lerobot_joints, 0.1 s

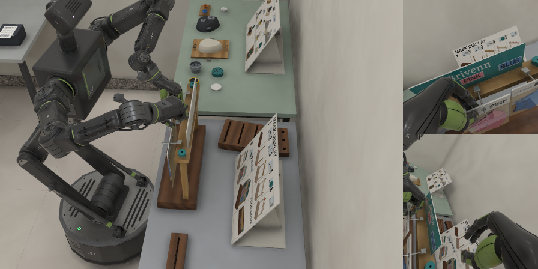R joints 117 55 -87 63 134 -79 -44, 542 -302 470, 17 30 -94, 47 81 34, 20, tips 15 29 125, 24 64 126, 7 64 125, -10 40 66, -22 39 60. L joints 123 10 -105 111 74 -72 126, 444 -78 294, 10 -30 -95, -97 -23 -3, 0, tips 15 -39 124, 23 -52 126, 6 -53 125, -10 -42 56, -22 -42 51. Torso joints 387. Base. Camera 943 -1341 1508, -21 68 -71, 96 26 -4
{"right_j1.pos": 117.1, "right_j2.pos": 55.2, "right_j3.pos": -87.3, "right_j4.pos": 62.8, "right_j5.pos": 134.5, "right_j6.pos": -79.0, "right_j7.pos": -43.7, "right_grip.pos": 21, "right_thumb_x.pos": 15.0, "right_thumb_y.pos": 29.1, "right_thumb_z.pos": 124.5, "right_index_x.pos": 23.5, "right_index_y.pos": 64.2, "right_index_z.pos": 125.7, "right_middle_x.pos": 6.5, "right_middle_y.pos": 64.1, "right_middle_z.pos": 125.3, "right_ring_x.pos": -9.8, "right_ring_y.pos": 40.2, "right_ring_z.pos": 65.8, "right_little_x.pos": -21.5, "right_little_y.pos": 38.6, "right_little_z.pos": 59.9, "left_j1.pos": 122.8, "left_j2.pos": 9.9, "left_j3.pos": -104.9, "left_j4.pos": 110.7, "left_j5.pos": 73.6, "left_j6.pos": -72.4, "left_j7.pos": 125.9, "left_grip.pos": 0, "left_thumb_x.pos": 14.9, "left_thumb_y.pos": -39.1, "left_thumb_z.pos": 124.3, "left_index_x.pos": 23.2, "left_index_y.pos": -52.2, "left_index_z.pos": 125.5, "left_middle_x.pos": 5.9, "left_middle_y.pos": -52.9, "left_middle_z.pos": 124.8, "left_ring_x.pos": -10.5, "left_ring_y.pos": -42.1, "left_ring_z.pos": 56.2, "left_little_x.pos": -21.9, "left_little_y.pos": -41.6, "left_little_z.pos": 50.7, "t1.pos": 387.1, "forward.pos": 0.0, "left.pos": 0.0, "turn_left.pos": 0.0}

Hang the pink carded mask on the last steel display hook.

{"right_j1.pos": 117.1, "right_j2.pos": 55.2, "right_j3.pos": -87.3, "right_j4.pos": 62.9, "right_j5.pos": 134.5, "right_j6.pos": -79.0, "right_j7.pos": -43.7, "right_grip.pos": 21, "right_thumb_x.pos": 14.9, "right_thumb_y.pos": 29.2, "right_thumb_z.pos": 124.5, "right_index_x.pos": 23.6, "right_index_y.pos": 64.1, "right_index_z.pos": 125.7, "right_middle_x.pos": 6.6, "right_middle_y.pos": 64.0, "right_middle_z.pos": 125.4, "right_ring_x.pos": -9.8, "right_ring_y.pos": 40.2, "right_ring_z.pos": 65.7, "right_little_x.pos": -21.1, "right_little_y.pos": 39.1, "right_little_z.pos": 59.4, "left_j1.pos": 121.9, "left_j2.pos": 10.4, "left_j3.pos": -105.4, "left_j4.pos": 109.4, "left_j5.pos": 72.9, "left_j6.pos": -71.7, "left_j7.pos": 124.5, "left_grip.pos": 0, "left_thumb_x.pos": 16.3, "left_thumb_y.pos": -50.9, "left_thumb_z.pos": 120.2, "left_index_x.pos": 21.8, "left_index_y.pos": -45.7, "left_index_z.pos": 123.2, "left_middle_x.pos": 5.4, "left_middle_y.pos": -47.5, "left_middle_z.pos": 122.9, "left_ring_x.pos": -10.2, "left_ring_y.pos": -42.0, "left_ring_z.pos": 56.4, "left_little_x.pos": -21.5, "left_little_y.pos": -41.6, "left_little_z.pos": 50.6, "t1.pos": 387.1, "forward.pos": 0.0, "left.pos": -0.1, "turn_left.pos": 0.0}
